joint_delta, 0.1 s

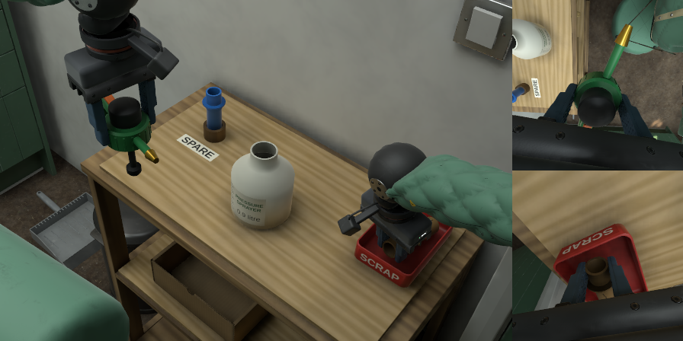R joints 128 36 -127 121 -82 65 -88, 676 -123 55, 20 -5 -98, 27 96 0, 30. L joints 155 55 -110 133 139 -92 150, 406 196 334, 0 0 -100, -98 22 0, 61. Torso joints 446. Camera 18 -301 847, 58 42 -70, 61 -79 3

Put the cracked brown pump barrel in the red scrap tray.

R483505508502485505506516 L500500500501500500500490 T501
